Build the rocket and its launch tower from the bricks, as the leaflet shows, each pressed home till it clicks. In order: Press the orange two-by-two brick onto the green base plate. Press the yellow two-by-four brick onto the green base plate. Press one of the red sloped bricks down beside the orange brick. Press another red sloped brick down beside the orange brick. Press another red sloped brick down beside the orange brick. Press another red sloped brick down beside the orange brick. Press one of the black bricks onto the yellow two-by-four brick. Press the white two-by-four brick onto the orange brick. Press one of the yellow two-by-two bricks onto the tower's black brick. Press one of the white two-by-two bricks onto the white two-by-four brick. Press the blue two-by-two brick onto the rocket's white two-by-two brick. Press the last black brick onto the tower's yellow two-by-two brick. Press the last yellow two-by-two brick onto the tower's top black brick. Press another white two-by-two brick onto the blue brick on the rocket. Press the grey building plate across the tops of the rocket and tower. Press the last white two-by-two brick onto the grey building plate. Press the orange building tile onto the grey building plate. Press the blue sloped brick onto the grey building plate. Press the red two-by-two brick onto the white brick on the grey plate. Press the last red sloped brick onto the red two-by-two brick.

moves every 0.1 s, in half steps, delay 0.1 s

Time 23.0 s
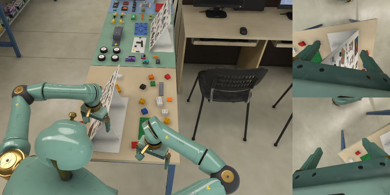C545 R510748403499600500409499542110e567703359 L445753453499600499409500542110e373703455

hold
R500494498 L500494498
R500484498e497478494 L500484498e497468492
R498470498e495460491 L498470498e498442484
R497456496502500500500e492448487 L497454496502500500500e496432482
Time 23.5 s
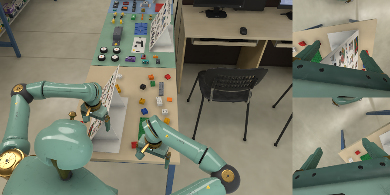C545 R510745403499600500409499542110e567702358 L445750453499600499409500542110e373701455

R497448496e492444487 L499446496e498432482
R500450498e492446489 L500450498e500440484
R500452500e490446489 L500450502e498440484
R500458500e493454491 L498460500e500452488
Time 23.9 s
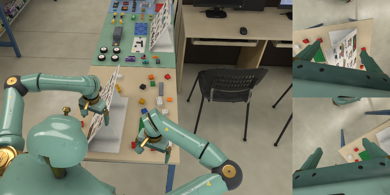C545 R510735403499600501409499541110e565690356 L445740453499600500409499542110e373686451

R500460500e493456493 L500460498e498452488
R500460498e493454491 L500458498e500450488
R500462498e493456493 L500460500e501454490
R500458500e493454493 L500460500e501454490
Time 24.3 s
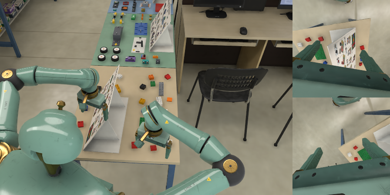C545 R509726403499600501409499542110e563680354 L445731453499600500409499542110e373676448

R500456500e493452493 L500458500e501450490
R500456500e493450493 L500456500e500448488
R500462500e493456495 L500462498e501456490
R500466500e496462497 L500466500e501462492
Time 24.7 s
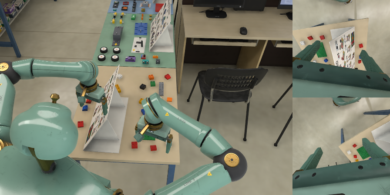C545 R510717403499600501409499542110e562670352 L445722453499600500409499542110e374665446

R500468500e496460497 L500468502e501460494
R500476500498500500500e496464497 L500476500e501462494
R500488498e498478498 Le501476496
hold
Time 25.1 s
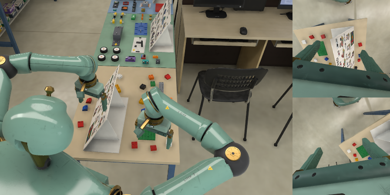C545 R510712403499600500409499542110e561662351 L445717453499600500409500542110e374657445

hold
hold
hold
hold
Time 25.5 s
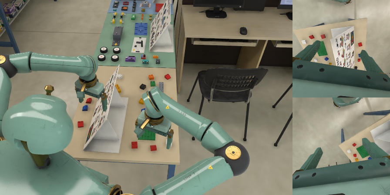C545 R510712403499600500409499542110e561661351 L445717453499600500409499542110e374656444

B500499501
L500498500 B500496504
B499492508
B498488512
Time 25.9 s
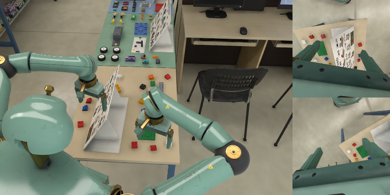C545 R510712403499600500409499541110e561661351 L445717453499600500409500542110e374656444

B498484516
B498481519
B498478522
B498474526
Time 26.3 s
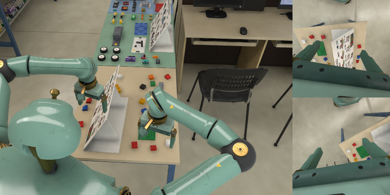C545 R513712403499600500407499536110e566661354 L446717450499600500407500537110e375656438

B498470530
B497468533
B497465535
B497461539
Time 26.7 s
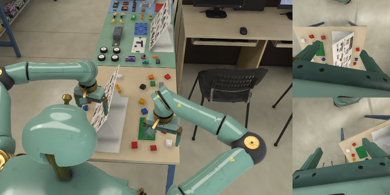C545 R518712404499600500404499528110e574661359 L447717444499600500404500529110e377656427

B497459541
R502500500 B497456544
B497454546
B497451549
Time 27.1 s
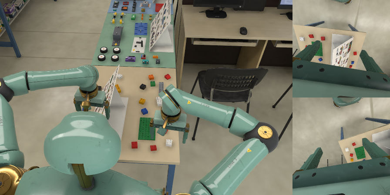C545 R524712406499600500401499516110e586661368 L449717437500600500401500516110e382656411

B497449551
B496448552
B496446554
B497444556
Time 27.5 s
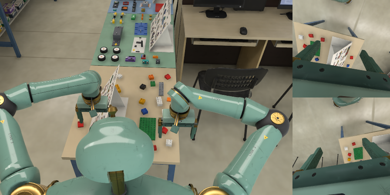C545 R532712409499600500400499500110e598661381 L453717428500600500400500501110e390656393

B497444556
B496443557
B496442558
B496441559
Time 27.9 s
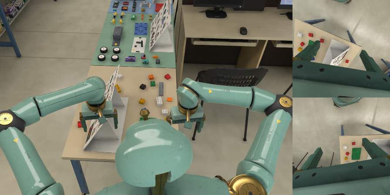C545 R540712414499600499401499484110e610661398 L458717420500600500401500484110e403656375

B497441558
B497441558
B497441559
B496442558
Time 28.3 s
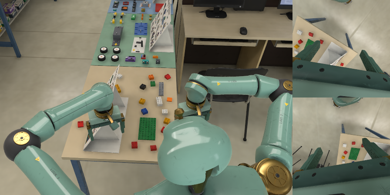C545 R548712421499600499406499467110e619661417 L466717412500600500405499467110e419656358

B496442558
B497445556
B497445556
B497446554
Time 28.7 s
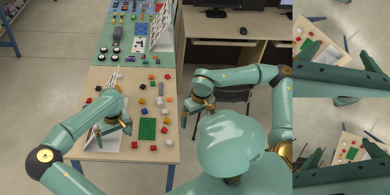C545 R553712428499600499413499451110e625661436 L475716406500600500412500452110e437656344

B496447552
B496449551
B497452548
B497454546
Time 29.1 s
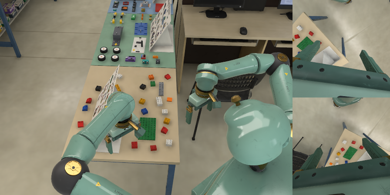C545 R558712436499600499421499438110e627661455 L483716401500600499421499439110e456656335

B497456544
B497459540
B497462538
B497465536
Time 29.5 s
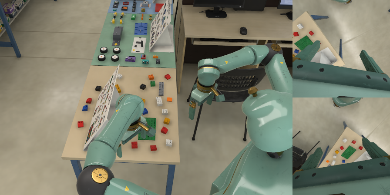C545 R560712443500600499430499429110e626661471 L491717399500600499429500429110e473656330

B497468532
B498471529
B498475525
B498477522
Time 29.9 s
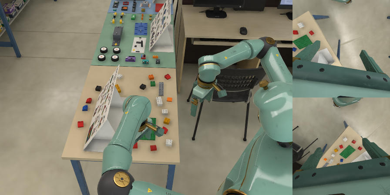C545 R561712448500600499437499423110e624661482 L496716398500600499436499423110e485656327

B498481519
B498485515
B499489511
B499492508
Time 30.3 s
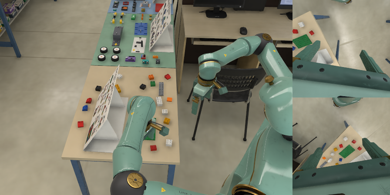C545 R562712450500600499441499419110e623661489 L499717398500600499440499420110e493656326

hold
B500497503
B501495506
B501489512
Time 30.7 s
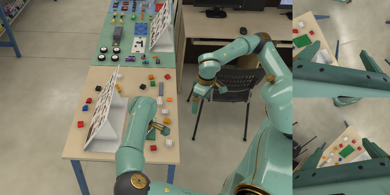C545 R562712451500600499442499419110e622661491 L500717397500600499441500419110e495656326

B502483518
B502477524
B503473529
B503468535
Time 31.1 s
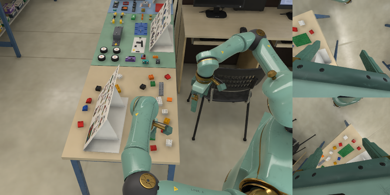C545 R560712455500600499447499415110e619661497 L502717398500600499446500416110e501656326

B504463540
B505457546
B506453550
B506449554
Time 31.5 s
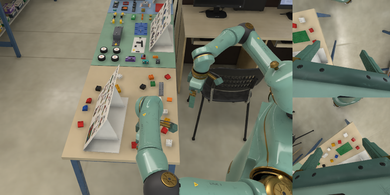C545 R557712462500600499458499409110e611661511 L506717398500600500457500410110e513656327

B507446557
B507444561
B508441564
B508439565
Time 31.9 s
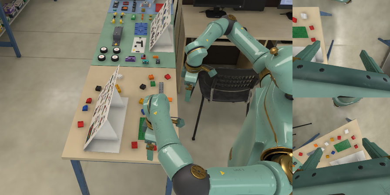C545 R551712472500600499474499403110e596661529 L512717400500600500473500404110e530656331

B508438566
B509437567
B509437568
B509437568
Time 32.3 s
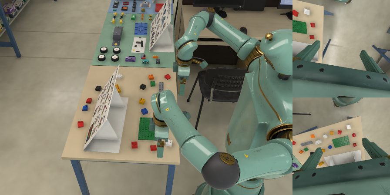C545 R543712482500600499493499400110e576661546 L518716404500600500493500400110e550656339

B508438567
B508440565
B508440564
B507443561
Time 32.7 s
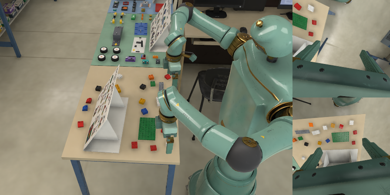C545 R532712489500600499513499401110e552661559 L524716408500600500512500401110e567656351

B507446558
B507449554
B506454549
B505457547
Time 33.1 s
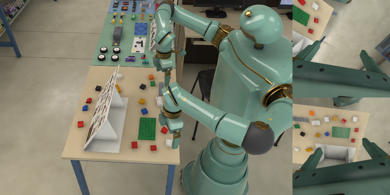C545 R522712495501600499529499404110e529661566 L527716413500600500529500404110e580656364

B504462541
B503466536
B503471530
B502477525
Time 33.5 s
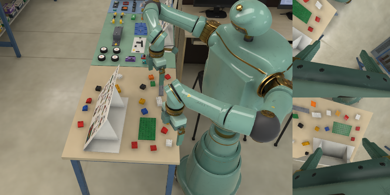C545 R514712497501600499540499409110e512661569 L529716416501600500540499408110e588656375

B502483519
B501488513
hold
hold
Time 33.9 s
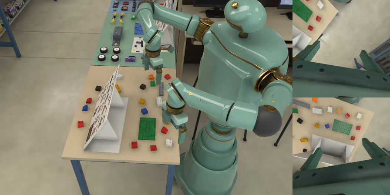C545 R511712497501600499545499411110e504661570 L530717418501600500544499410110e591656380

hold
hold
hold
hold
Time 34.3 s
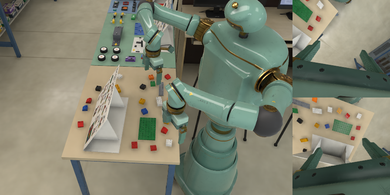C545 R511712497501600499545499411110e504661570 L530717418501600500544500410110e592656380

hold
hold
R501484506500514500460
R500476516500532500460
R501496536500548500460
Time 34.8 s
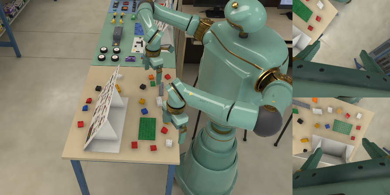C545 R511711498501600499542499409096e504661570 L530717418501600500544500410110e591656380

R504526558500558500477
R504550574500566500500
R503560582500568502500
R504564586500570500500
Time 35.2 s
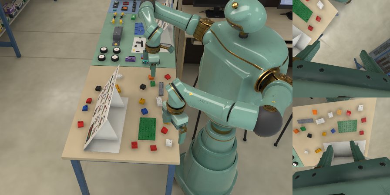C545 R511715509501600499502499400047e507665581 L530717418501600500544500410110e592656380

R504566586500570500500
R503566584502568500500
R503566584502570500500
R503564584500568500500
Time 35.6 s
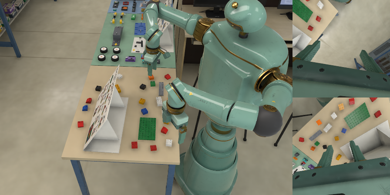C545 R512729527500600499452499412047e516675600 L530717418501600500544500410110e592656380

R504566586500568502500
R504566586502570502500
R503566584502570500500
R503564582500568500500
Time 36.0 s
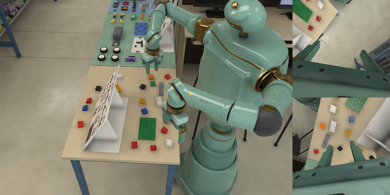C545 R512743545500600499415499447047e532682615 L530716418501600500544500410110e592656380

R503564584500568502500
R504566586502570502500
R504566586502570500500e562504526 Le500500500
R503564584500568500500
